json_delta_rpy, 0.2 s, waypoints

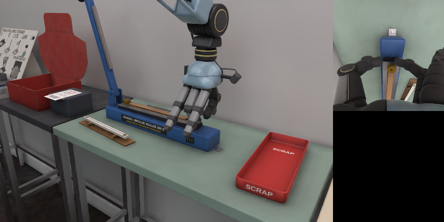R 558 -620 75, 0 1 -100, -97 23 0, 28, tips 0 -26 158, 30 122 159, 0 25 160, -30 122 159. Base. Camera -168 -847 382, 85 40 -35, 43 -90 0

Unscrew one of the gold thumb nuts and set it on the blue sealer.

{"arm": {"position": {"x": -20.1, "y": 10.8, "z": 0.7}, "rotation": {"roll": -0.3, "pitch": -0.2, "yaw": 0.1}, "grip": 0.17, "thumb": {"thumb_x": 0.0, "thumb_y": 0.8, "thumb_z": -0.1}, "index": {"index_x": 0.0, "index_y": 2.8, "index_z": -2.6}, "middle": {"middle_x": 0.0, "middle_y": -1.0, "middle_z": 0.0}, "ring": {"ring_x": 0.0, "ring_y": 2.6, "ring_z": -2.5}}, "base": {"forward": 0.1, "left": 0.0, "turn_left": 0.0}}
